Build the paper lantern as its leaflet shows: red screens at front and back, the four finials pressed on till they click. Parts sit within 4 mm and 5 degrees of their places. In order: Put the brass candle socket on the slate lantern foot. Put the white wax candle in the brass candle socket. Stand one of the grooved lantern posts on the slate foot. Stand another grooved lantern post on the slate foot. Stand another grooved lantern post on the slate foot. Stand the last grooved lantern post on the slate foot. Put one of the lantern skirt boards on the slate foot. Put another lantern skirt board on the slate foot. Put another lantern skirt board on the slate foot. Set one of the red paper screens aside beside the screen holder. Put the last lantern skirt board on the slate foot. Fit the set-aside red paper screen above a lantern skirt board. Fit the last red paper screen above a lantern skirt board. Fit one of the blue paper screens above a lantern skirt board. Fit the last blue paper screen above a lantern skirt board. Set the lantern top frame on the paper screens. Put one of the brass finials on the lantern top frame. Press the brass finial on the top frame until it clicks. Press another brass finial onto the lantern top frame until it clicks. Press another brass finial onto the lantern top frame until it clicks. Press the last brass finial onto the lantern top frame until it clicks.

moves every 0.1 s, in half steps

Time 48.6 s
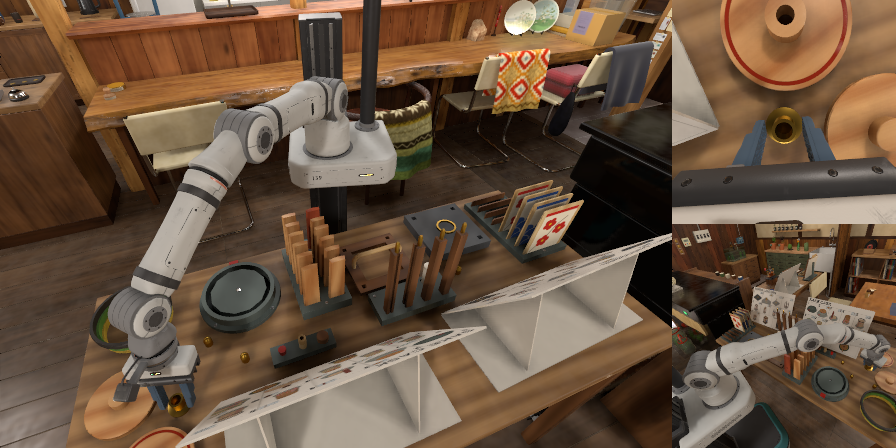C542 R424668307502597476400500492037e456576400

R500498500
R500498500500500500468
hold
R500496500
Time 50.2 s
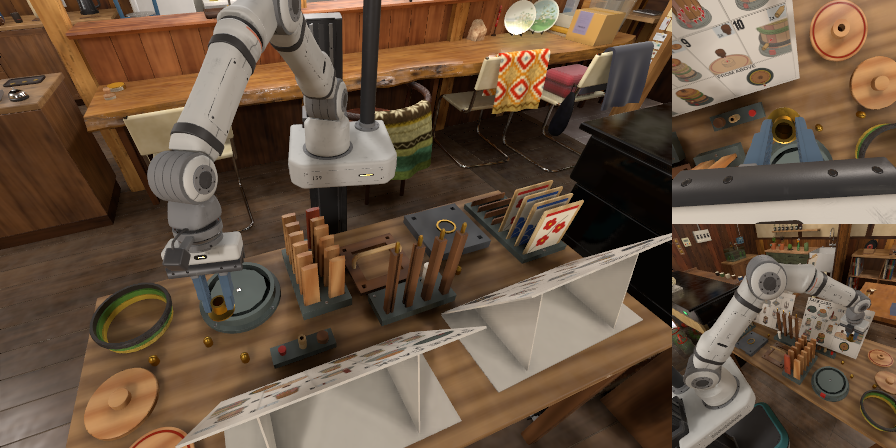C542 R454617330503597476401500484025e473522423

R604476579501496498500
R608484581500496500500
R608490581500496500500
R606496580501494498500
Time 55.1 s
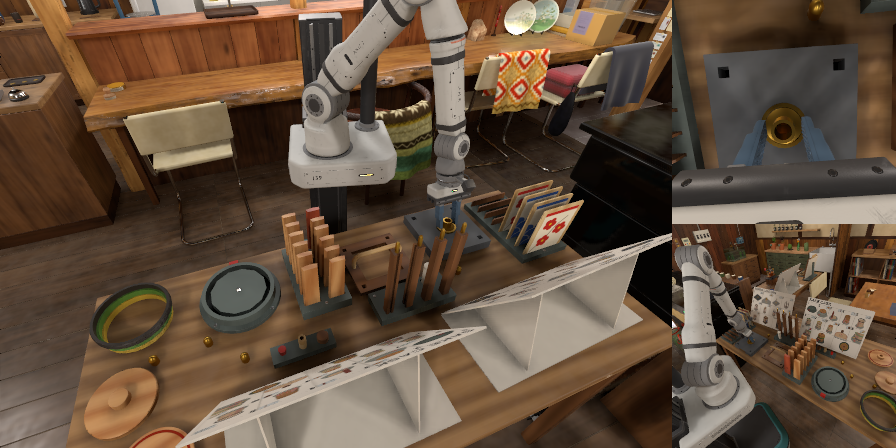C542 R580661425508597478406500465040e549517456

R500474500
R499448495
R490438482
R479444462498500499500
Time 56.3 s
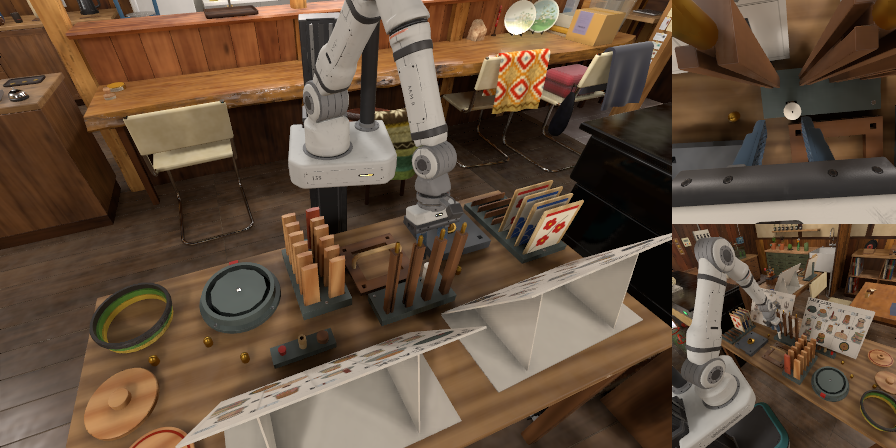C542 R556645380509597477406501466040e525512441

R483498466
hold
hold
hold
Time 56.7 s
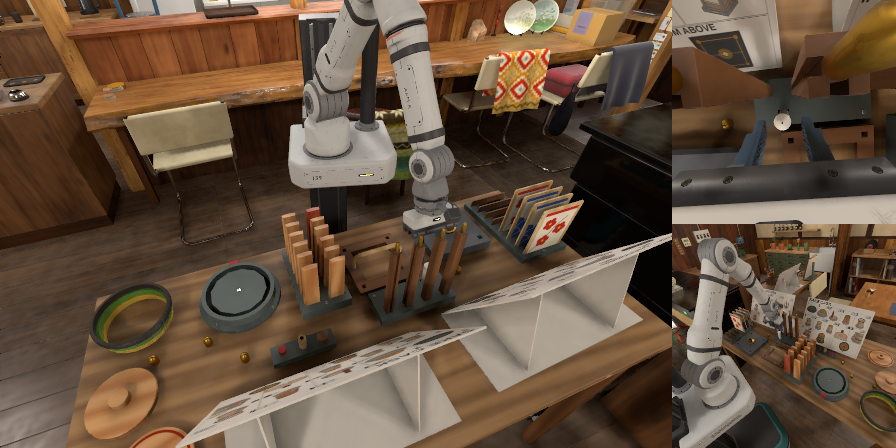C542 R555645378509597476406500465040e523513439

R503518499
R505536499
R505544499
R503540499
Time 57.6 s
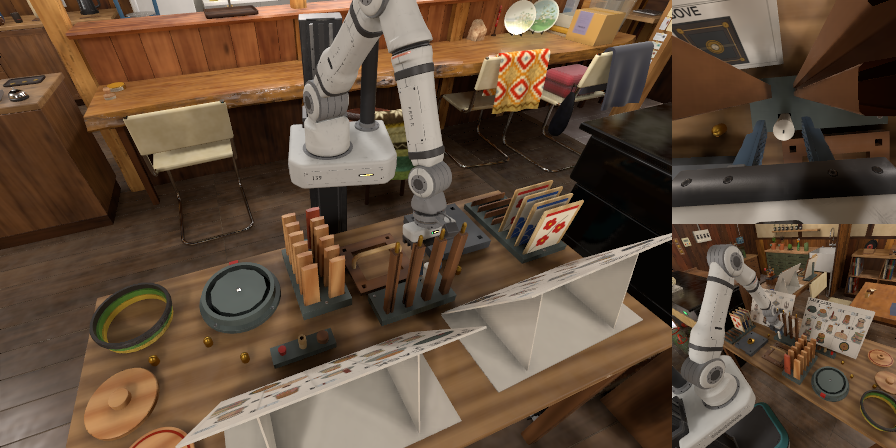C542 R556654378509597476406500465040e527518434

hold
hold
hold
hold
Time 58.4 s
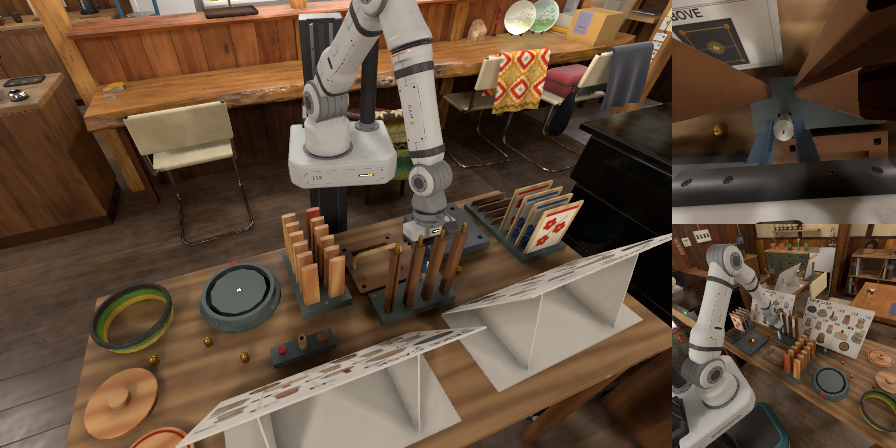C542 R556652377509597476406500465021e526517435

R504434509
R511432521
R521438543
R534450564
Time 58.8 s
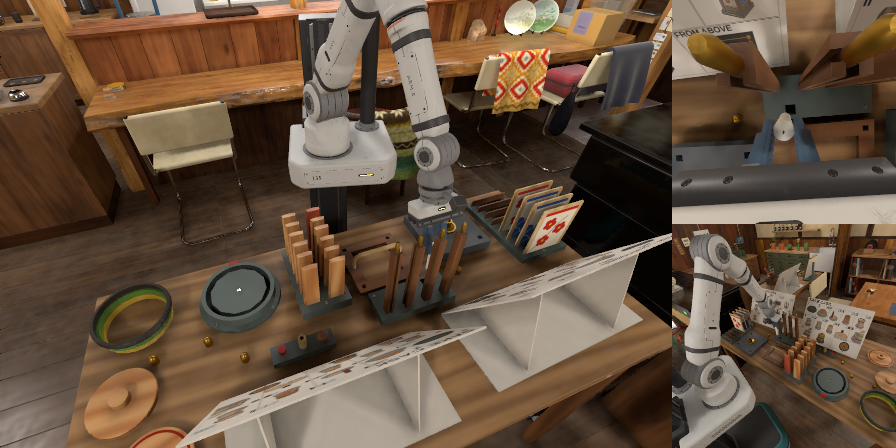C542 R557640380509597476406500465021e523509445

R545464588
R554478605
R556490613
R556498613
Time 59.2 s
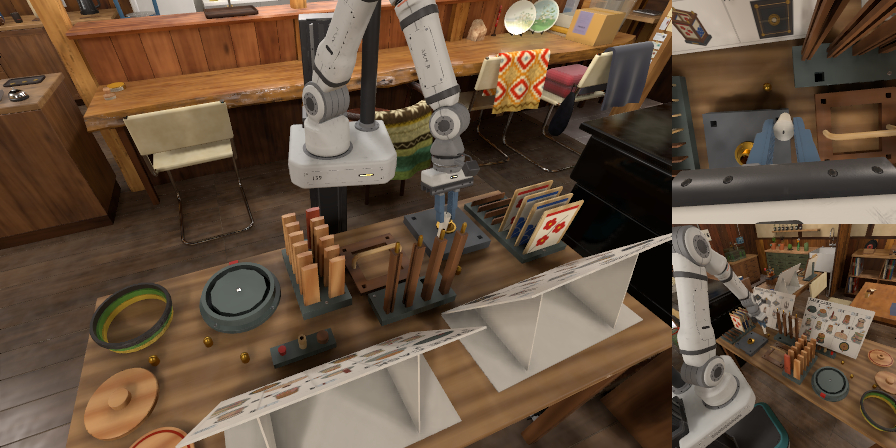C542 R568633403509596475406499465021e525503459

R554504605503500499500
R548508594
R533516569
R519522542
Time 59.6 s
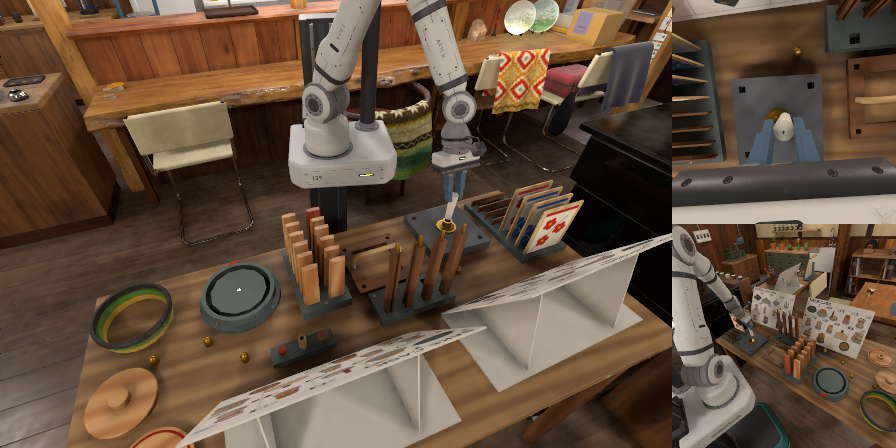C542 R578634422509597475406499465021e529502467

R509520520
R504514505
hold
R500502500
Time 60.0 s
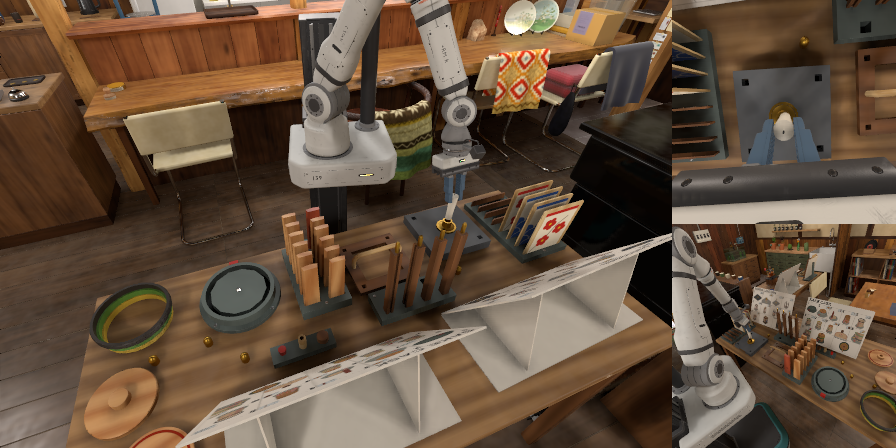C542 R579637424509597476406500465021e532503467

R500500500
hold
R500500500
R501504505
R504510509
R505520508
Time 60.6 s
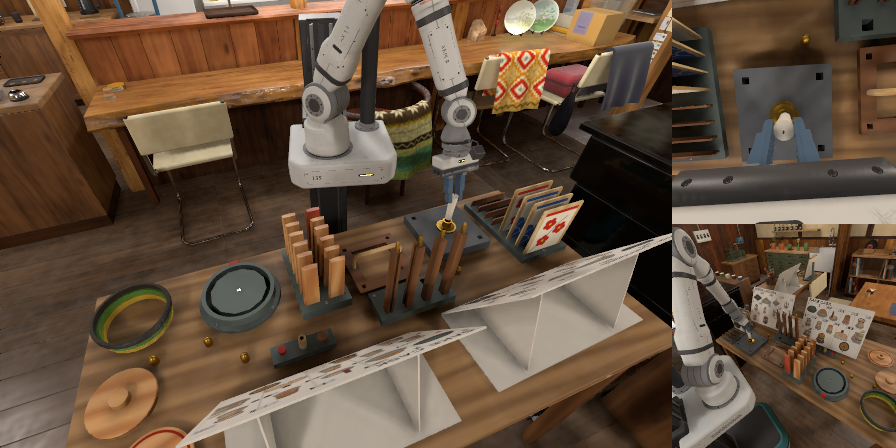C542 R579638425509597476406500465021e533504467

R502530504
R500534500
R498530499
R500518500
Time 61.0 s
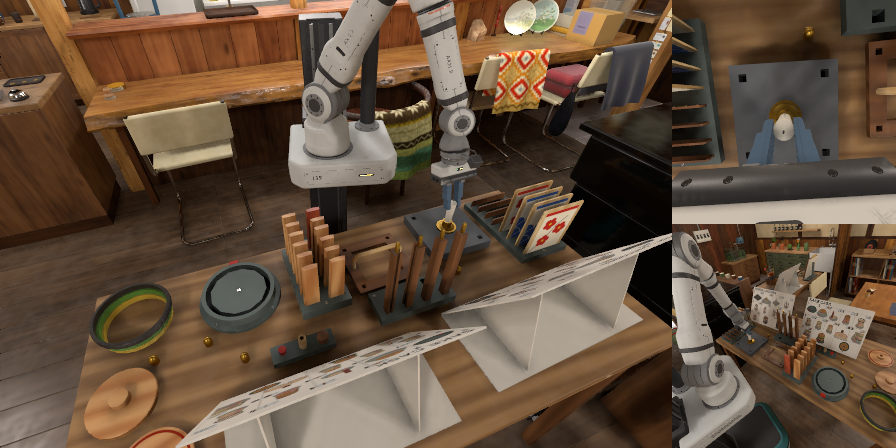C542 R580644426509597476406500465021e537507464

hold
hold
R500500500500500500515
hold
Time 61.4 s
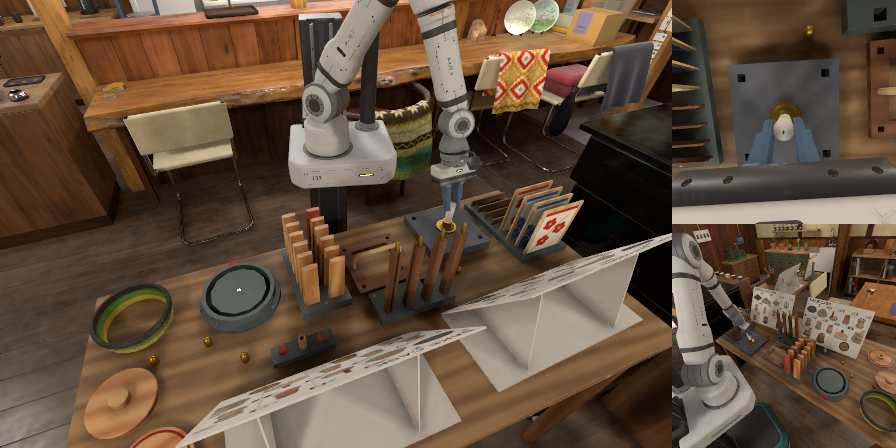C542 R580646426509597476406500465021e538507463

hold
hold
hold
hold
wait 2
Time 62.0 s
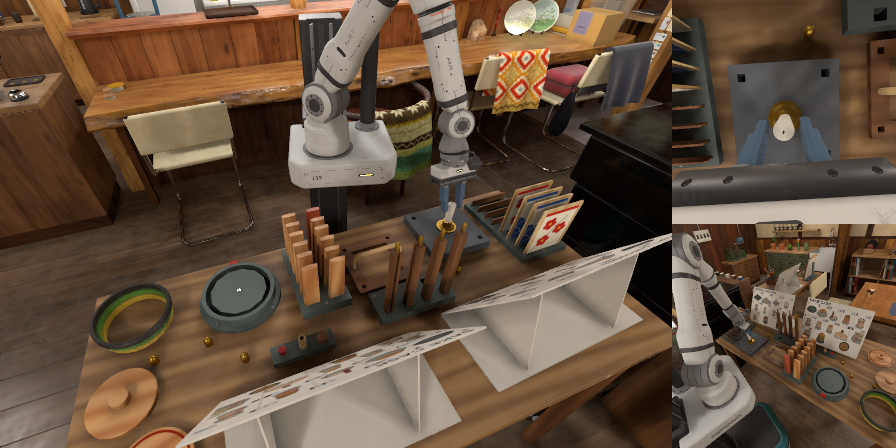C542 R580646426509597476406500465036e538507463

R500470500500500500496
R498436499502500501500
R497400493506500501500
R495382485510500503500
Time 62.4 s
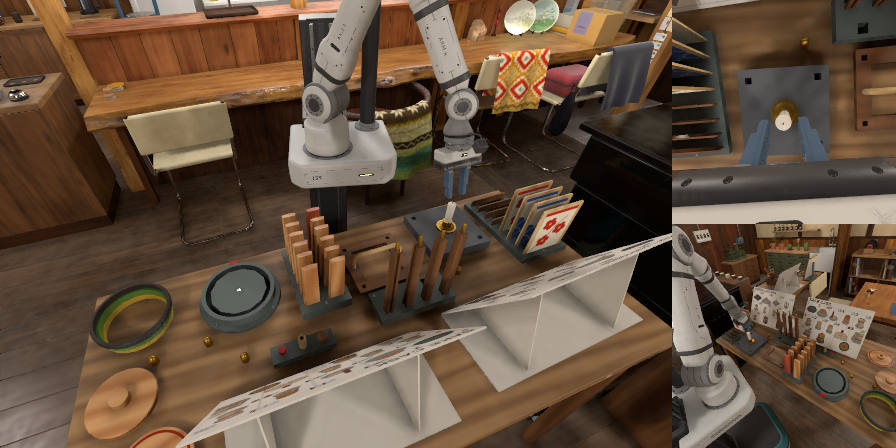C542 R579630424508597478406500465032e529502468

R491378469511500504500
R485386451511500504500
R480408428511500504500
R477432407511500504500
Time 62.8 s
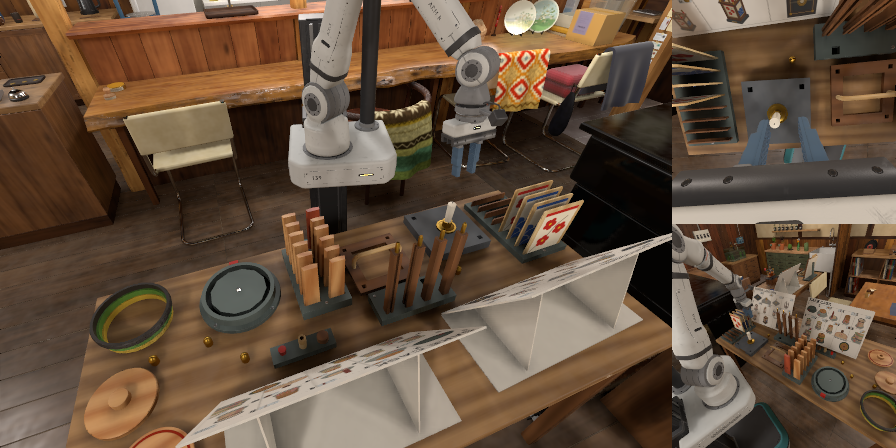C542 R576608413506599486406501465032e517497472

R471460385510500506500
R467480373510500506500
R465494367511500504500
R466502370510500503500
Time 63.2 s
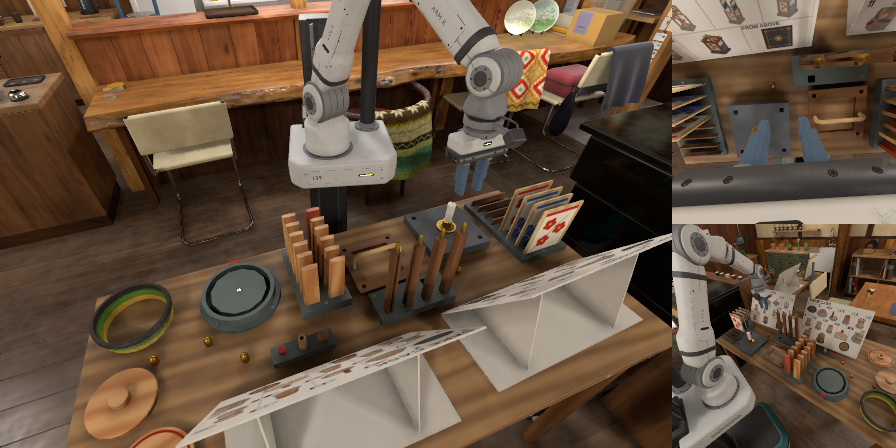C542 R569604386503600495406501465032e519502458

R470510387509500505500
R476518411507500504500
R485540447
R493560477501500503500
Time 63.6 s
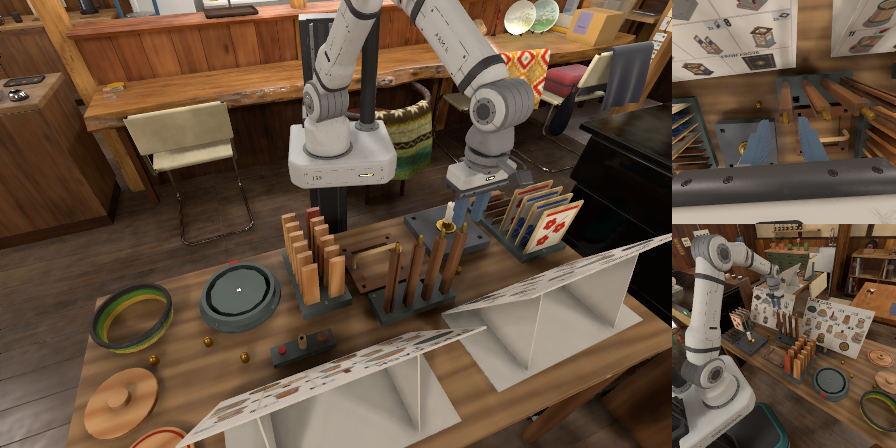C542 R565608371501600500406501465032e523510443

R498566496
R500558500
R500534500
R500510500
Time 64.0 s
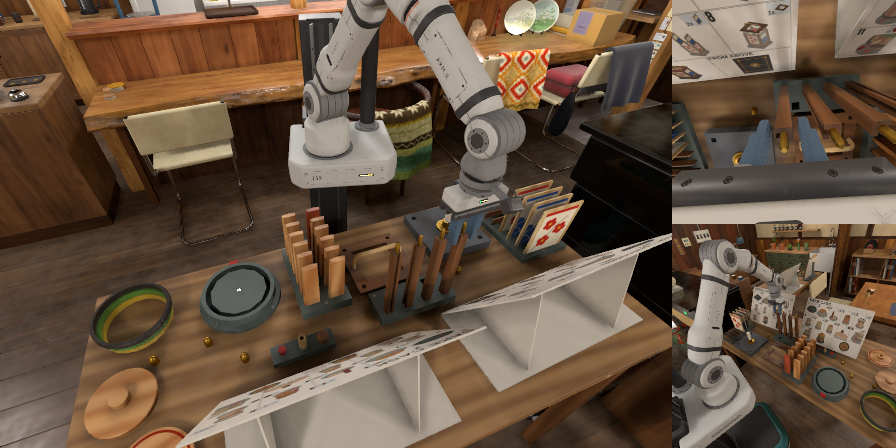C542 R565620370499600500406500465032e525514438

hold
hold
R500500500500500500468
hold
hold
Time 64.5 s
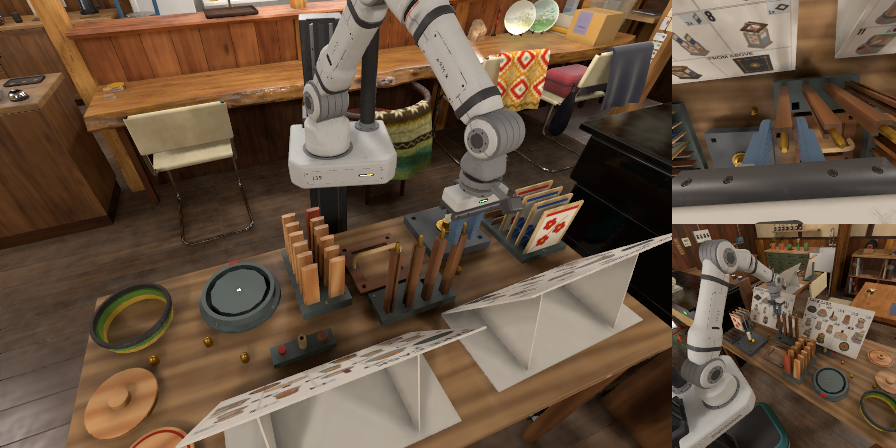C542 R565620370499600500406500465028e525514438

hold
hold
hold
R500496500
R500476500
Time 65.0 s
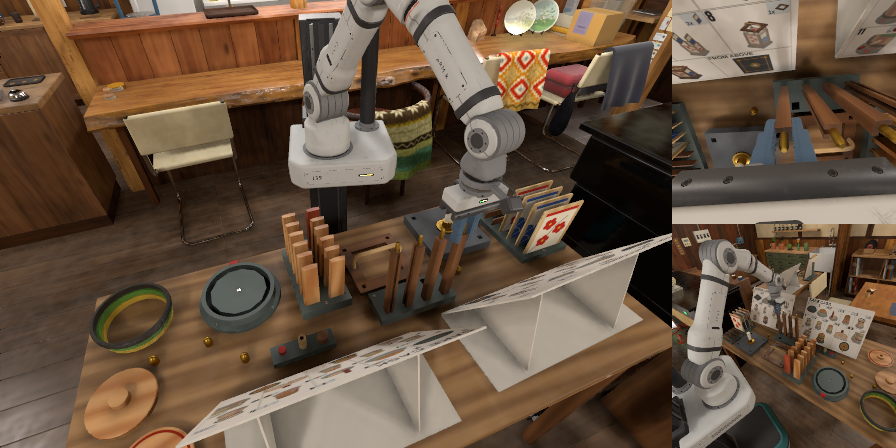C542 R565620370499600500406500465017e525514438

R502454504500496500500
R513448517500478500500
R524458533500460500500
R540474550500446500500
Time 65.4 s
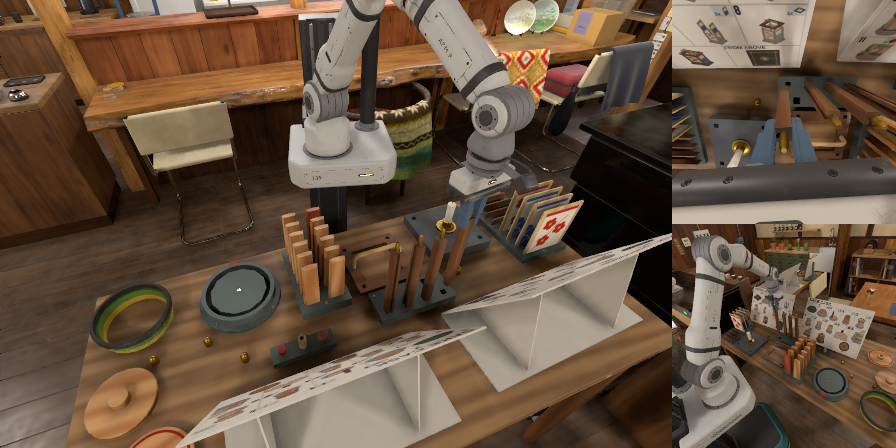C542 R567612372500600500411500455017e524510443

R549486562500440500500
R553494567500436500500
R553498567500436500500
R553500567501436498500
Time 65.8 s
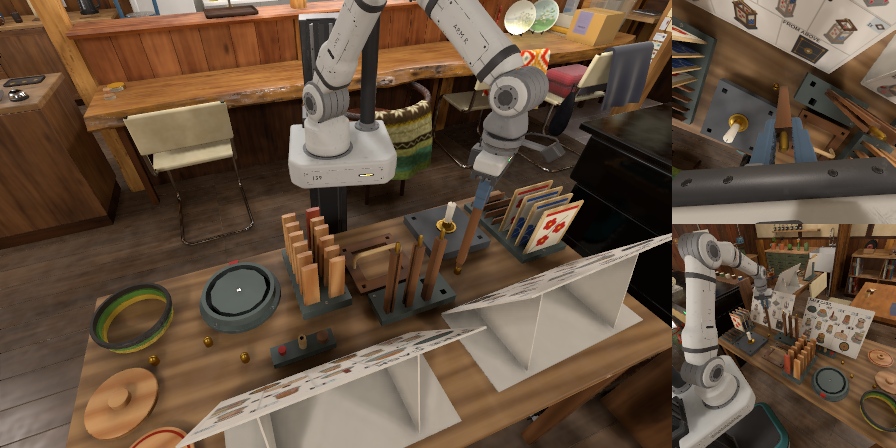C542 R578609387499600500444499417017e527508451

R555500568501438498500
R555500568500438500500
R553500567500436500500
R553498567500436500500
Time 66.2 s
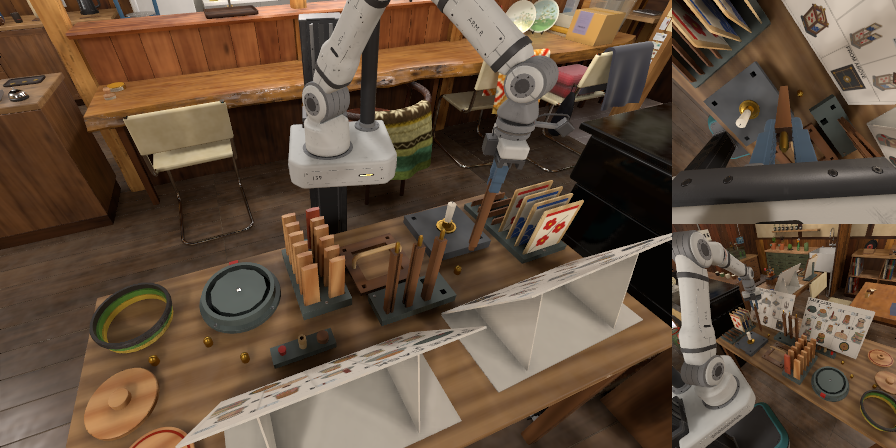C542 R590609401500600500487500401017e531506457

R552500566500438500500
R543504556500448500500
R533508543500460500500
R518508525501474498500
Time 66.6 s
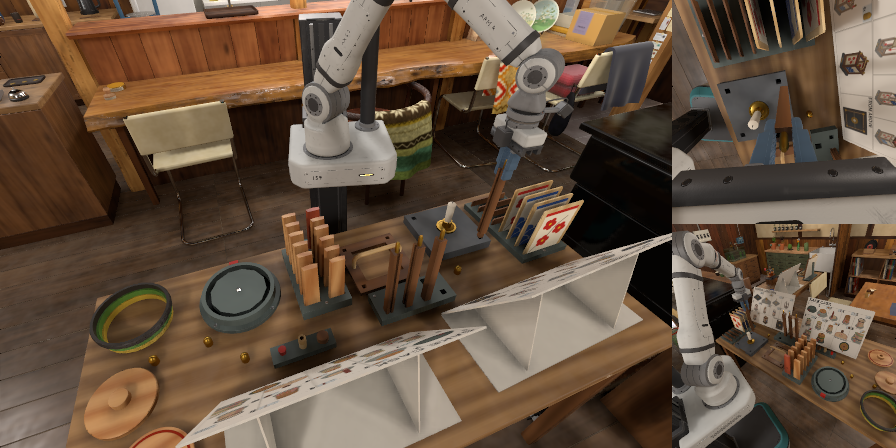C542 R599610413499600499526500403017e535506461

R510508511501486498500
hold
hold
R500500500500500500500
hold
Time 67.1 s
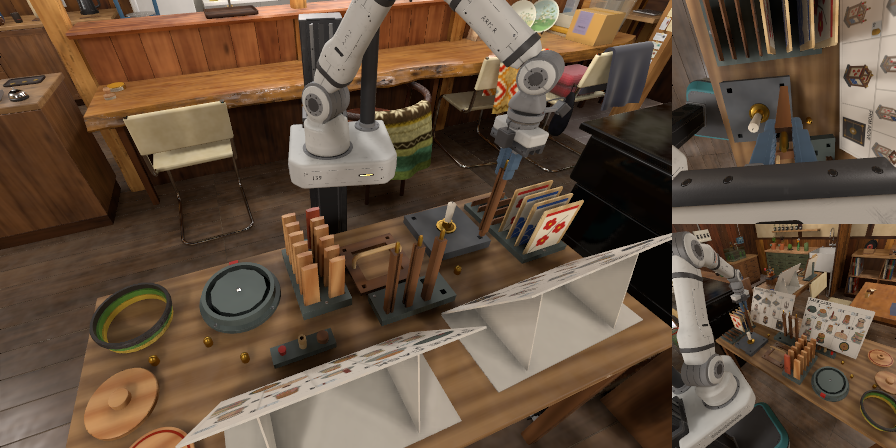C542 R600611414500600500532500405017e535507461

R499500502
R500504507
R503508511
R502518508
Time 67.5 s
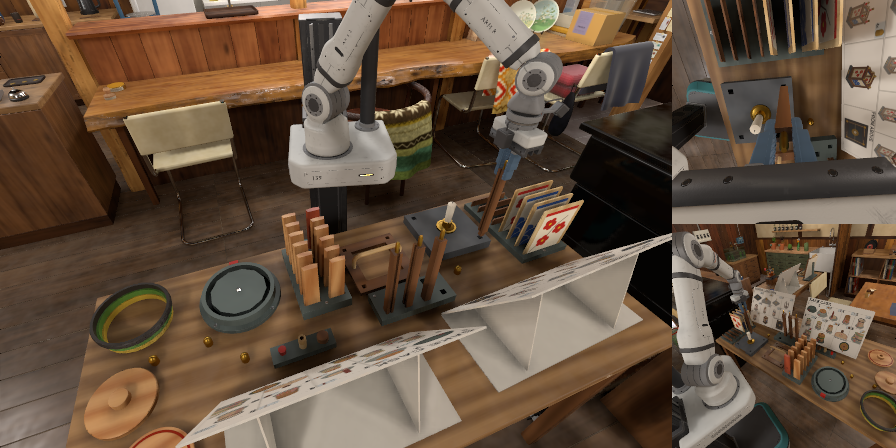C542 R601612415500600500532500405017e536507462

R501526503
R500532500
R500530500
R500518500
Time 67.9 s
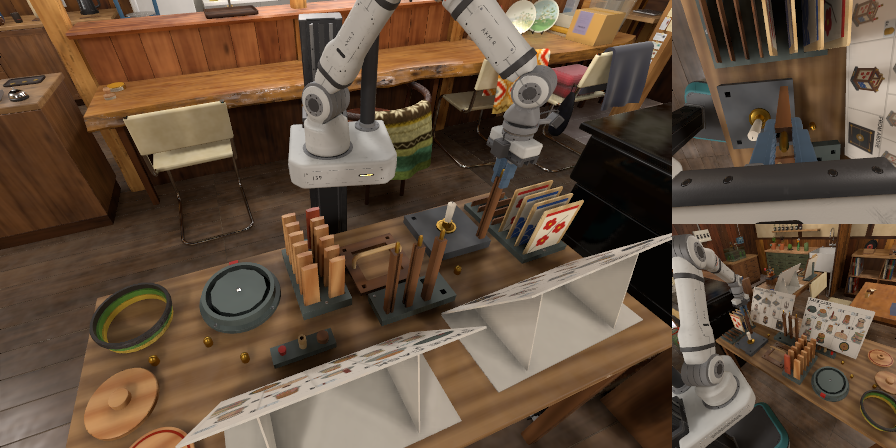C542 R601619415500600500532500405017e538508460

hold
hold
R500502500500500500515
hold
hold
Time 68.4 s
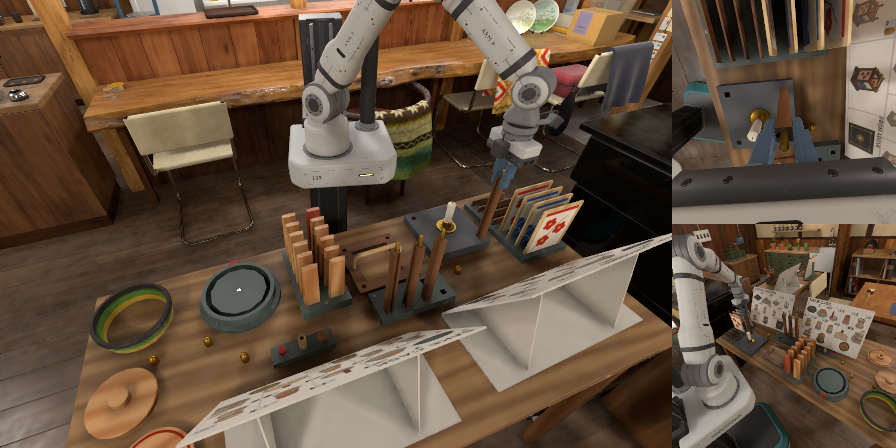C542 R601619416500600500532500405019e538508460

hold
R499498502
hold
hold
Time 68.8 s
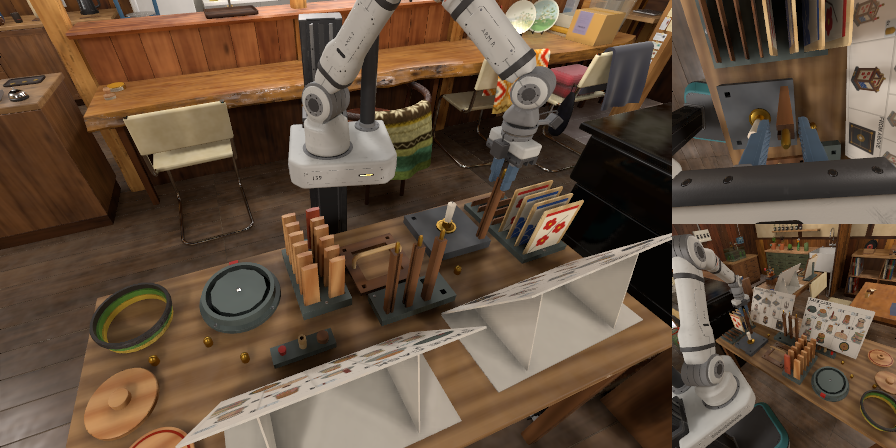C542 R601619416500600500532500405032e538508460

hold
hold
hold
hold
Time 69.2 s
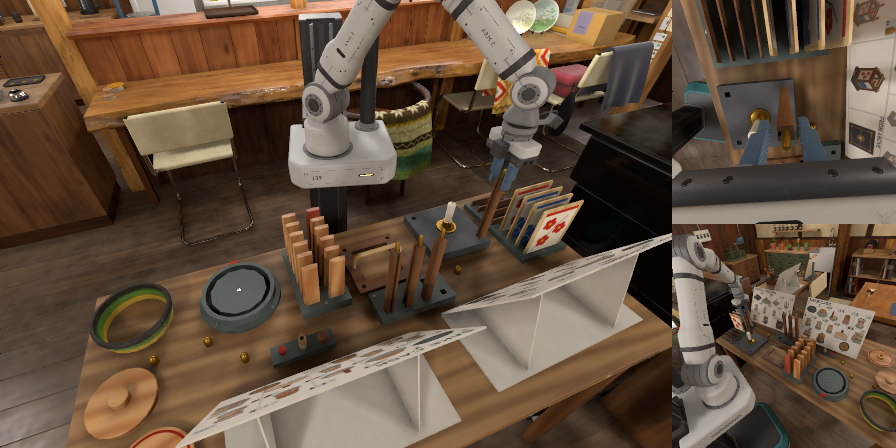C542 R601619416500600500532500405032e538508460

hold
R500474500
R500448500
R497434498
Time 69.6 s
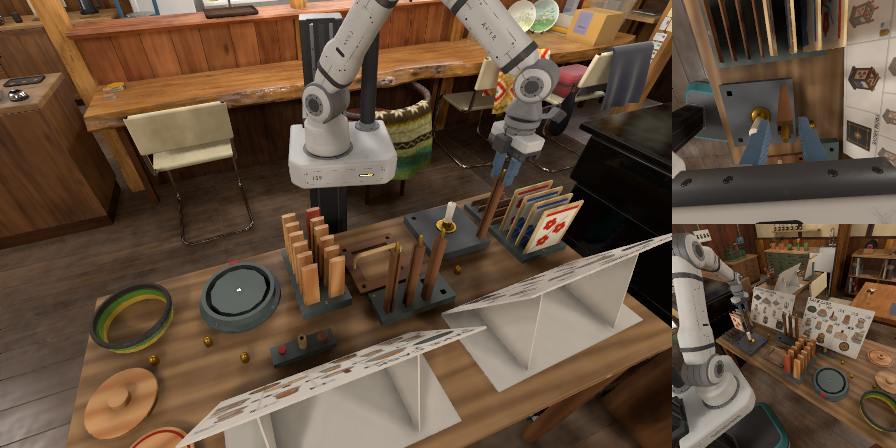C542 R601613416500600500532500405032e536507462

R491438492
R474454470
R453476451
R432490427
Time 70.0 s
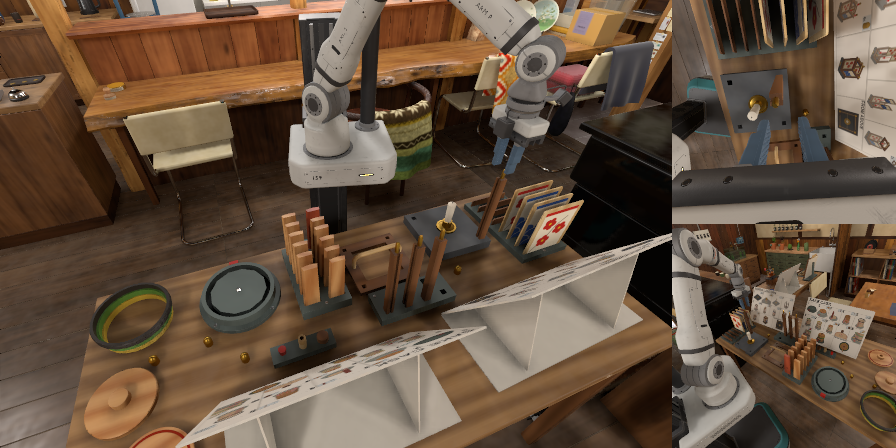C542 R597604412500600500532500405032e531504462

R419496414499498502500
R413500408
R411500407
R411500407500498500500
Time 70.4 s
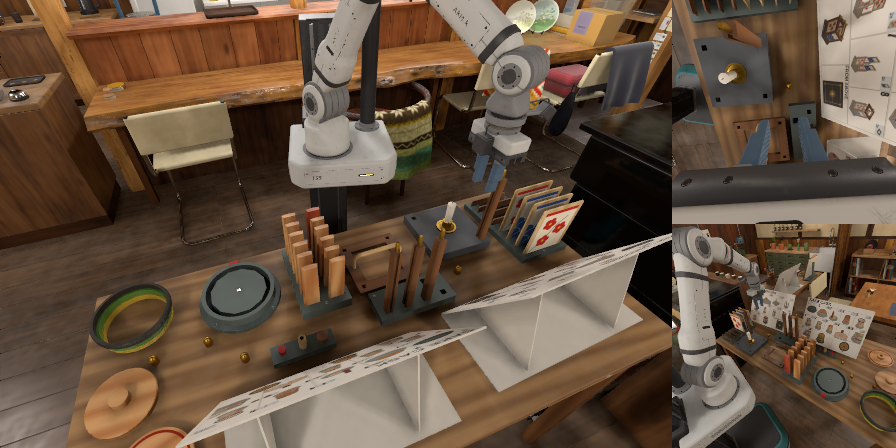C542 R578603391500600500533500406032e524504455

R414500406
R414502409
R419506414499498502500
R433514432
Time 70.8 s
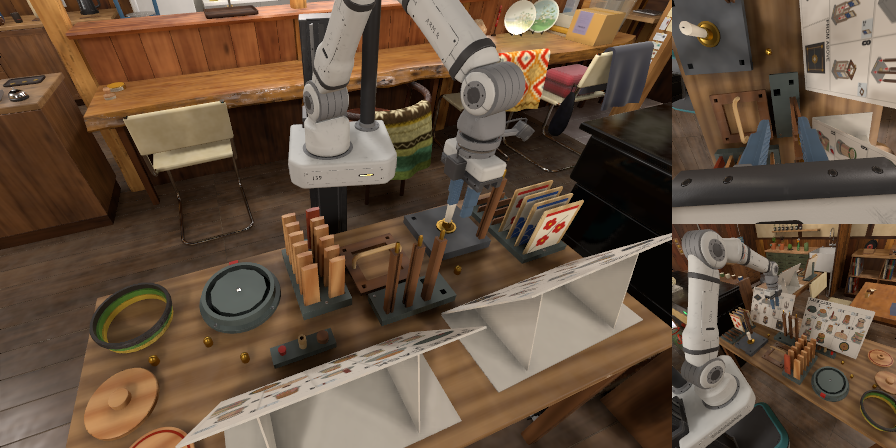C542 R560604372501600501534500406032e519507446

R453526451
R476546474
R492562490
R498564499
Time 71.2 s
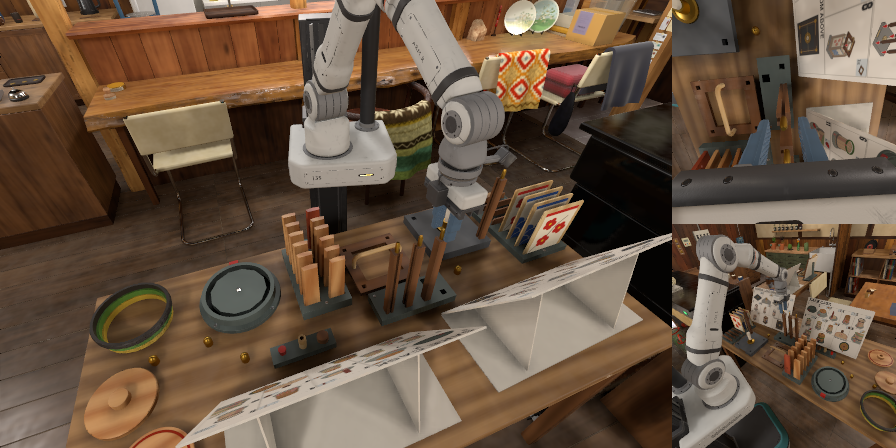C542 R553613365500600500535500406032e518511439

R500552500
R500530500
hold
hold
